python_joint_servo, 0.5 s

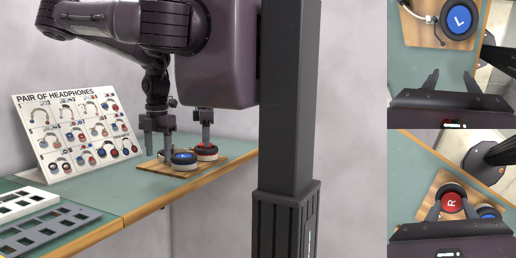R joints 78 78 -98 137 -78 -16 111, 289 -270 76, 0 0 -100, -60 80 0, 52. L joints 97 7 -110 117 -70 -2 -72, 299 -18 87, 0 0 -100, -100 1 0, 61. Torso joints 788. Base. Camera -394 803 375, 55 -81 -20, -83 -56 -1
right.servo_j([1.363, 1.353, -1.706, 2.388, -1.368, -0.277, 1.936])
right.gripper.move(0.052)
left.servo_j([1.699, 0.121, -1.915, 2.046, -1.218, -0.038, -1.259])
left.gripper.move(0.061)
torso.move(0.788)
base.move(0.000, 0.000, 0.000)

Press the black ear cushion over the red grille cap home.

right.servo_j([1.343, 1.350, -1.717, 2.371, -1.345, -0.299, 1.917])
right.gripper.move(0.066)
